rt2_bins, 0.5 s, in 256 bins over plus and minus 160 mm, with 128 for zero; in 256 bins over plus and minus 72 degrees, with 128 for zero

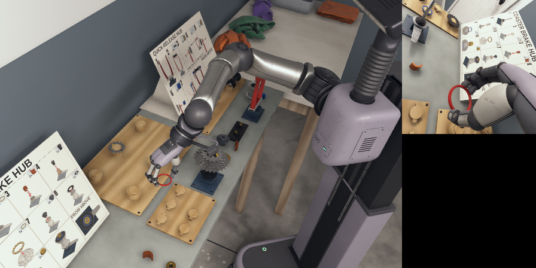R 603 14 1014, 0 0 -100, 96 28 0, 36, tips 13 15 104, 20 63 105, 5 63 105, -9 36 47. Base. Camera 790 721 1816, -27 -70 -66, -96 28 10

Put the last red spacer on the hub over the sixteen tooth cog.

0 75 90 168 128 128 148 187 128 128 128 128 128 128 128 128 128 128 128 128 128 128 128
